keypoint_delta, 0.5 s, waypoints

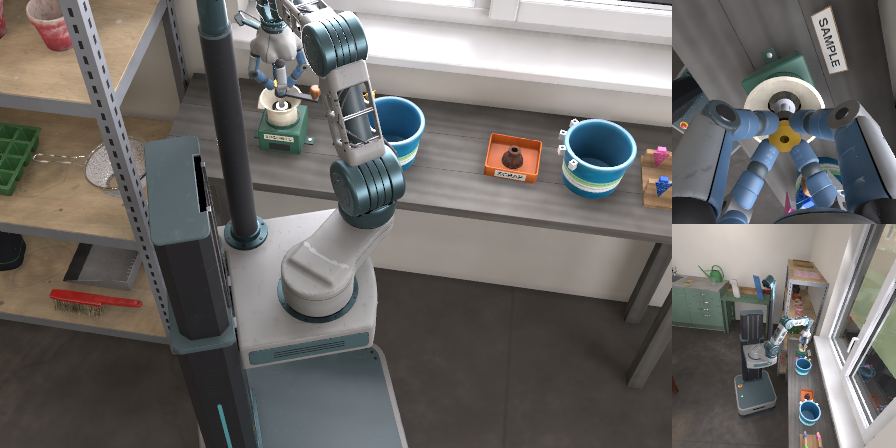R -140 1314 1433, 0 100 0, 98 0 18, 22, tips 0 -20 156, 20 0 157, 0 21 157, -20 0 157. Base. Camera 1494, -1 79 62, 100 1 0

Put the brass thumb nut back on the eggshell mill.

R500502500523500528477500472t500529481i454500461m500455461r546500460 B500500500
